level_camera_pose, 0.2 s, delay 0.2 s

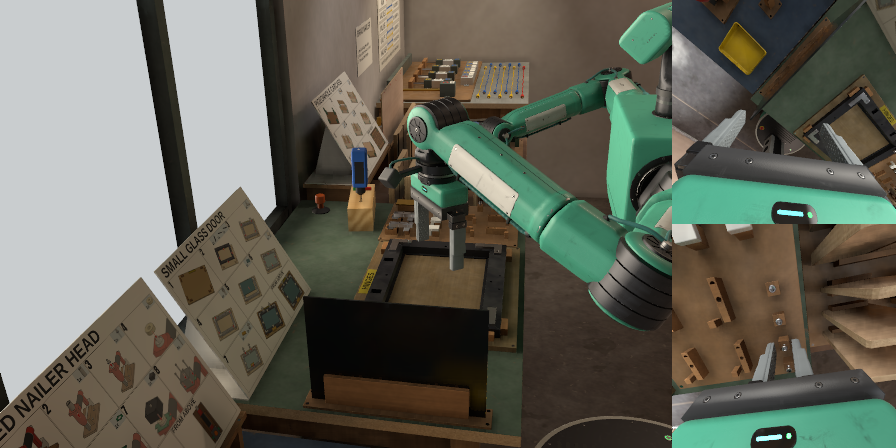R 412 792 1889, 0 100 1, 25 -1 97, 24. L 139 513 1039, 1 100 0, -33 0 94, 110. Base. Camera 821, -2 41 91, 100 6 0
R603698722500600501525499597024 L535628510501600500467500594110 B500500500

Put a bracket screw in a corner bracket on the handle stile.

R603698722499600500525500597000
